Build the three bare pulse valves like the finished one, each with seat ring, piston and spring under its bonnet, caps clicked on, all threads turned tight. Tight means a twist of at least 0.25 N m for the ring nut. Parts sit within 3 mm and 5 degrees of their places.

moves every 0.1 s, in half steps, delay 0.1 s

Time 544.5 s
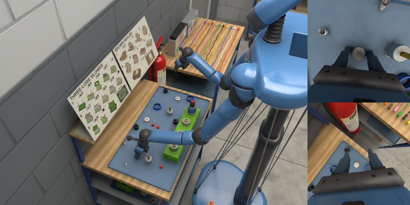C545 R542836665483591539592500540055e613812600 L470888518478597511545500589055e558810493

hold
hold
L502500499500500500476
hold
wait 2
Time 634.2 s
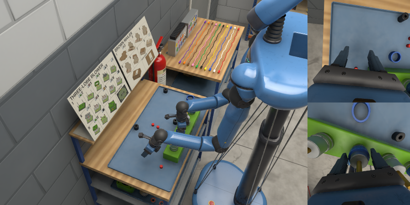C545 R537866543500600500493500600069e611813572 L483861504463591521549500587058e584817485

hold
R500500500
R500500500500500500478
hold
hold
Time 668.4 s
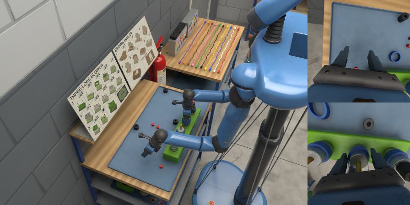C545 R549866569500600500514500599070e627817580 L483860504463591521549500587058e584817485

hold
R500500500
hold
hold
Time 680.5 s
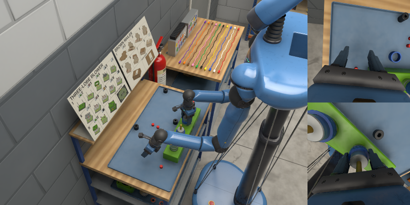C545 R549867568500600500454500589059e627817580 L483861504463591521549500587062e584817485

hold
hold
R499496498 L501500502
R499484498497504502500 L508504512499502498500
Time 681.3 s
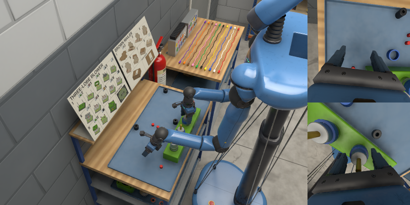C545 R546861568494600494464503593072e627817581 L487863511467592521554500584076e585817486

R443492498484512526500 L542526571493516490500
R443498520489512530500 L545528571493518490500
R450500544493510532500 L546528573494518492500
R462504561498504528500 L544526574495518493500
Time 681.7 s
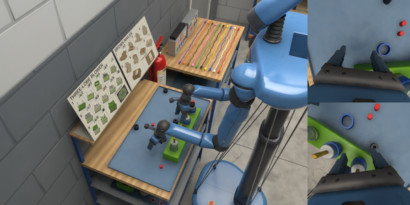C545 R533859570473595486473506596072e629817582 L496870527477595519564500577076e585817488

R471504567502498520500 L543526572494518495500
R480504555504496512500 L537524564497518495500
R486502539503496508500 L532520556498514497500
R490502524503498505500 L524516542499510498500
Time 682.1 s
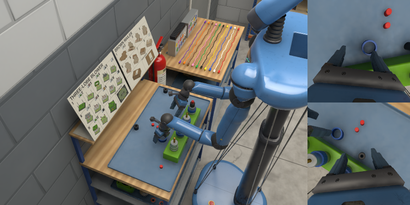C545 R527860583461591486471502596072e629817583 L505875542483597518574501568076e583817491

R495500513 L518510529501508497500
L511504516502506499500
R500498500502500499500 L506502508
L503502505
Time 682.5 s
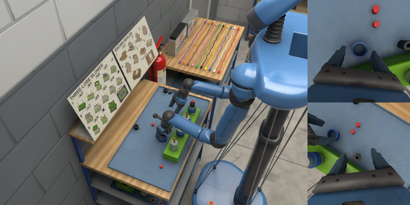C545 R526860585459590487470500596072e629817583 L509877548485597518577500564076e583817492

R500500500 L501500502
hold
hold
L500518500
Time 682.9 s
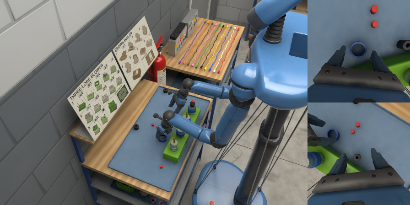C545 R526860585460591488470500596072e629817583 L509878549484597519577500564076e583817492

L500536500
L500538500500502500500
L500532500
L500522500
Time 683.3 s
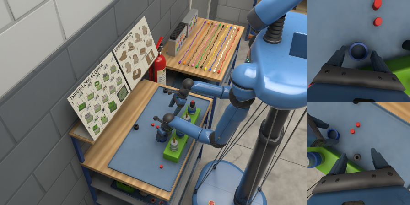C545 R526860585460591488470500596072e629817583 L509885549485597519578500563076e582816492

L500512500
hold
hold
hold
L502500499500500500475
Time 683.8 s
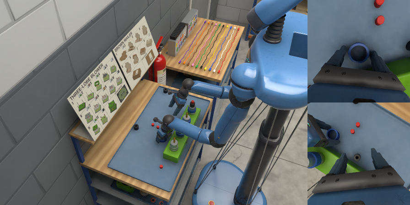C545 R526860585460591488470500596072e629817583 L509887549485597519578500563076e582816493

hold
hold
hold
hold
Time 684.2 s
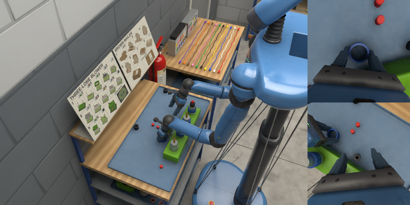C545 R526860585460591488470500596072e629817583 L509887549485597519578500563058e582816492

hold
L500490500
L500474500500500500504
L501456497
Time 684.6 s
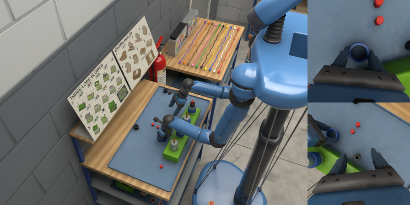C545 R526860585460591488470500596072e629817583 L509885549485597519578500563058e583817492

L502438496500498500500
L506424491
L510414483500498500500
L513412474500496500500
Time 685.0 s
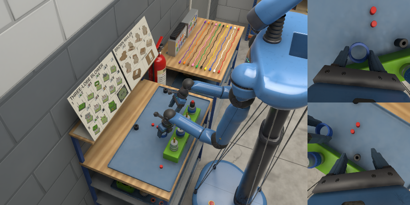C545 R526860586460591488470500596072e629817583 L510866546484597519577500564058e585817490

L518414466499494498500
L525420456499492498500
L530426445500490500500
L533434438500488500500
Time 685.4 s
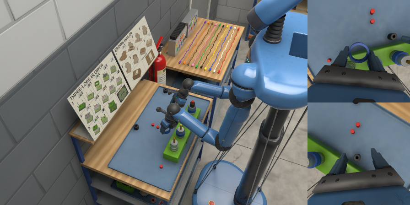C545 R526861586460591488470500595072e629817583 L515850537483597518573500568058e590817486

L536442433499486498500
L536454433499486498500
L534470437499486498500
L526492450497488499500
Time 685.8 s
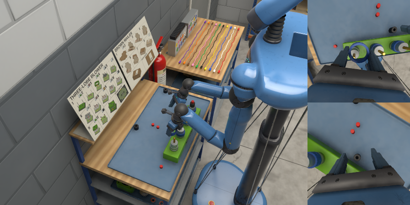C545 R526860585460591488470500595072e629817583 L524839521482597516564500576058e599817482

L516514470
L506522488500498500500
R500500500 L502518496
L500510500
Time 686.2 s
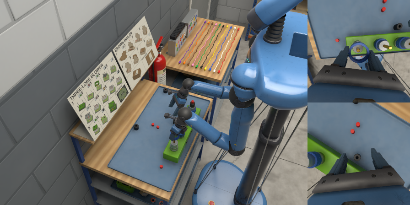C545 R526860585460591488470500596072e629817583 L526843518481597515563500578058e604817480

L500504500
hold
hold
hold
L500516500
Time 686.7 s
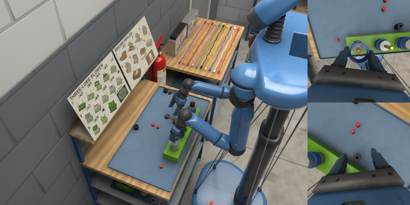C545 R526860585460591488470500596072e629817583 L526843518481597515563500578058e604817480

L500536500
L502546499
L502546499
L500538500
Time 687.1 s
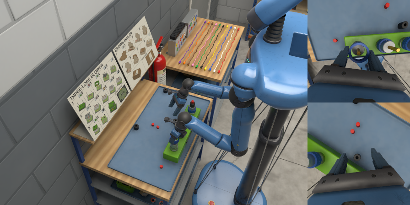C545 R526860585460591488470500596072e629817583 L526853518481597515563500578058e607816478

L500528500
L500528500
L500532500500498500500
L500532500
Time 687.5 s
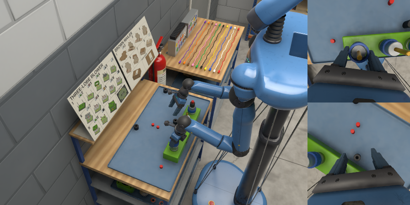C545 R526860585460591488470500596072e629817583 L526860518481597515563500578058e609816478

L500526500
L500518500
L503512501
L501506502
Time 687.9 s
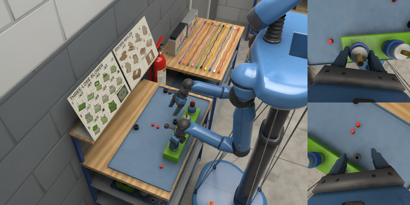C545 R526860585460591488470500596072e629817583 L526865518481597515562500578058e609816477

L500502500
hold
hold
L500500500500518500500
L500500500500538500500
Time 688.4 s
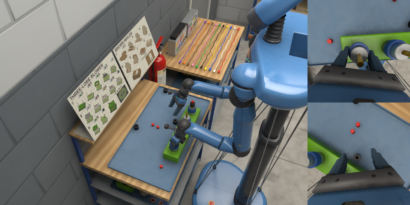C545 R526860585460591488470500596072e629817583 L526865518481597515564500577058e609816478

L500500500500554500500
L500500500500564500500
L500500500500568500500
L500500500500568500500
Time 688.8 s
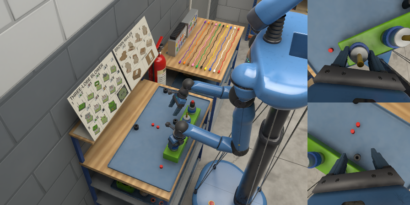C545 R526860585460591488470500596072e629817583 L526865518491597522593500537058e606817480

L500500500500568500500
L500500500500570500500
L500500500500570500500
L500500500500568500500
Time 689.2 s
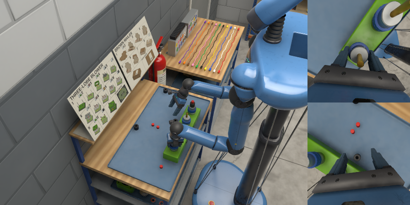C545 R526860585460591488470500596072e629817583 L526865518502597524600500490058e600817483

L500500500500568500500
L500500500500568500500
L500500500500558500500
L500500500500542500500
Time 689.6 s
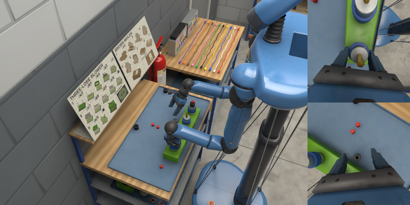C545 R526860585460591488470500596072e629817583 L526865518514597520582500442058e593818484

L502500499500524500500
hold
hold
L502500499500500500512
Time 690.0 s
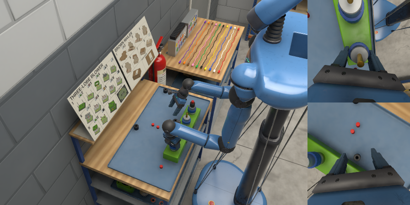C545 R526861586460591488470500596072e629817583 L526865518516597517572500431058e592818485

hold
hold
L500500500
L498500501500494500500
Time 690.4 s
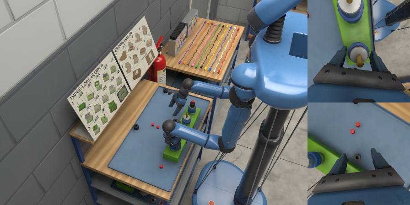C545 R526860585460591488470500596072e629817583 L526865518517597517572500431070e592818485

L499500503493470505500
L501500502485444510500
L500500500476424512500
L500502500474412511500
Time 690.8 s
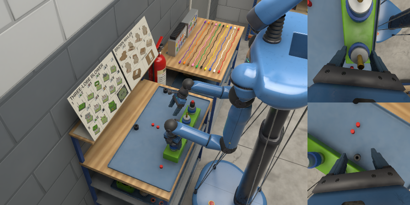C545 R526861585460591488470500596072e629817583 L526865518507599513590499455070e596818483

L502502499479406505500
L499502498487402502500
L497500499493400500500
L500500500497404499500
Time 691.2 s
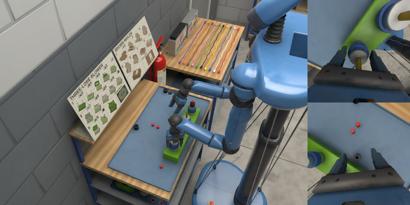C545 R526860585460591488470500596072e629817583 L526866518500600500596500527070e597818483

L500500500500422500500
L502500499500444500500
L502498499500470500500
hold
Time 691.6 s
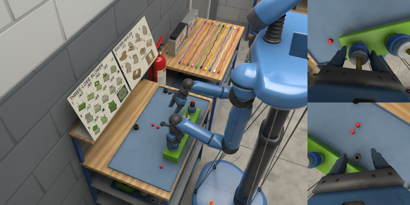C545 R526860585460591488470500596072e629817583 L526866518500600499569500573070e596818483

hold
hold
L500500500500500500478
hold
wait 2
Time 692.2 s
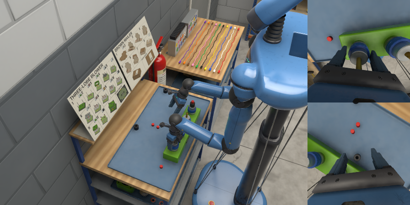C545 R526860585460591488470500596072e629817583 L526866518500600499568500573070e596818483

hold
hold
L500500500
hold
L500500500500522500500
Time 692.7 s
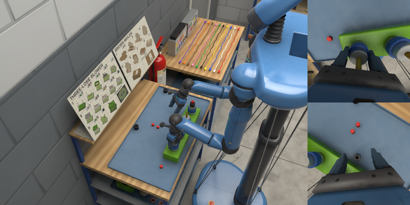C545 R526860585460591488470500596072e629817583 L526866518500600500568500573058e596818483

L500500500502562499500
L500500500502592499500
L500500500502606499500
L501500502502610499500
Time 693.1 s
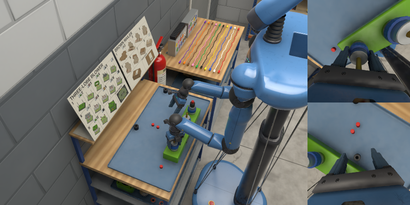C545 R526860585460591488470500596072e629817583 L526866518500600500598500519058e596818483

L501500502502612499500
L501500502502612499500
L501500502500612500500
L501500502500612500500
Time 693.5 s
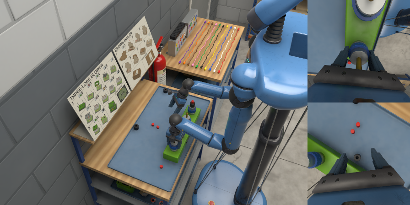C545 R526860585460591488470500595072e629817583 L525866518499600500571500429058e597818483

L501500502502612499500
L501500502500612500500
L503500501500614500500
L503500501499614498500
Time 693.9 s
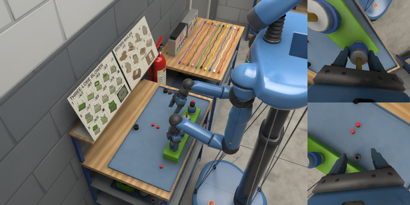C545 R526861585460591488470500596072e629817583 L525866518500600500492500400058e597818483

L502500499499612498500
L502500499500612500500
L502500499500612500500
L502500499500612500500
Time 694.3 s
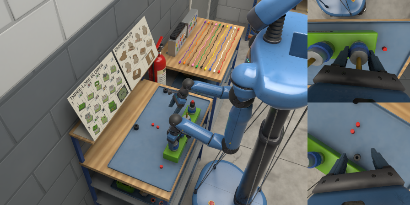C545 R526861586460591488470500596072e629817583 L525866519500600500419500442058e596818483

L502500499500612500500
L502500499500612500500
L502500499500612500500
L502500499500614500500
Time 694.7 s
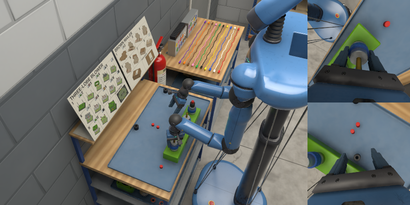C545 R526861586460591488470500596072e629817583 L526866519500600500401500513058e596818483

L500500500500614500500
L499500498500612500500
L499500498500612500500
L499500498500612500500
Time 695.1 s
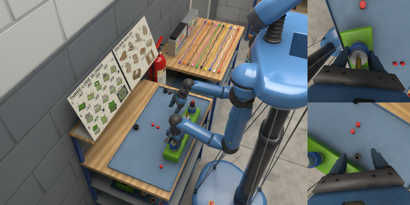C545 R526860585460591488470500596072e629817583 L526866519500600500456500590058e596818483

L499500498500612500500
L500500500501602502500
L500500500500584500500
L500500500500556500500
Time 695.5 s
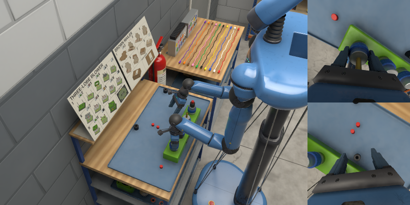C545 R526860585460591488470500595072e629817583 L526866518500600500520500598058e596818483

L500500500500524500500
L500500500500506500500
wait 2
L500500500500500500512
hold
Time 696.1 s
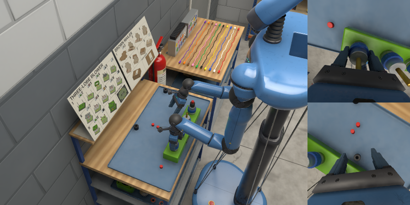C545 R526860585460591488470500596072e629817583 L526866518500600500530500595058e596818483

hold
hold
hold
L500500500
L500500500500478500500
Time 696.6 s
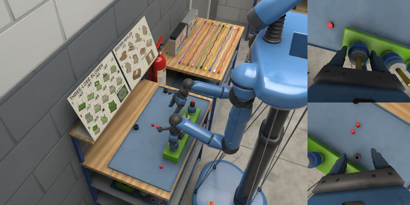C545 R526860585460591488470500596072e629817583 L526866518500600500530500595070e596818483

L500500500500438500500
L500500500500408500500
L500500500500396500500
L500500500500390500500
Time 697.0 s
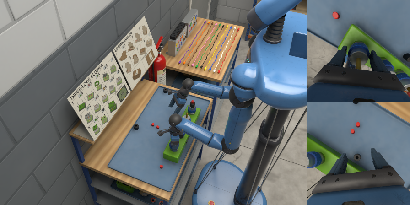C545 R526860585460591488470500596072e629817583 L526866518500600500479500598070e596818483

L500500500500388500500
L500498500500388500500
L500498500500388500500
L500500500500388500500
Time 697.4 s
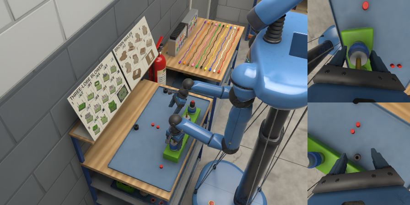C545 R526860585460591488470500596072e629817583 L525866518500600500407500538070e596818483

L500500500500388500500
L502500499500388500500
L502500499500388500500
L500500500500388500500
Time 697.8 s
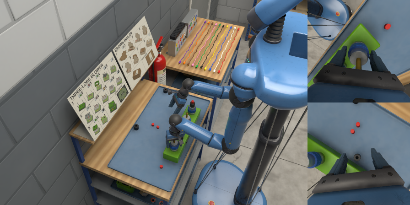C545 R526860585460591488470500596072e629817583 L526866518500600500411500454070e597818483

L500498500500386500500
L500498500500388500500
L500500500500388500500
L500500500500388500500
